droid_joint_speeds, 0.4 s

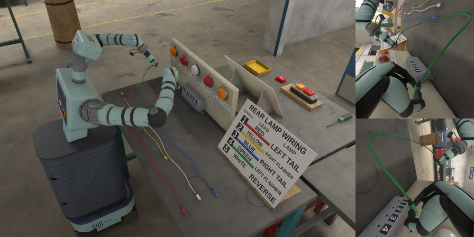R joints 94 74 -62 107 113 -59 -30, 579 -146 169, 57 -3 -82, 0 100 -4, 3, tips 14 27 90, 15 48 92, 6 38 53. L joints 91 73 -58 107 113 -59 -30, 579 141 170, 57 -1 -82, 0 100 0, 2, tips 15 -28 91, 16 -47 92, 5 -38 54. Torso joints 168. Base. Camera -70 -1349 1089, 36 67 -65, 88 -48 -1

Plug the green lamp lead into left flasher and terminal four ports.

[-0.13, -0.03, -0.01, -0.02, -0.11, 0.11, -0.08, 1.00, 0.000, 0.000, 0.000, 0.000, 0.000, 0.000, 0.000, 0.000, 0.000, -0.04, -0.11, -0.01, -0.17, -0.01, 0.01, -0.12, 1.00, 0.000, 0.000, 0.000, 0.000, 0.000, 0.000, 0.000, 0.000, 0.000, 0.000, 0.000, -0.001, 0.000]
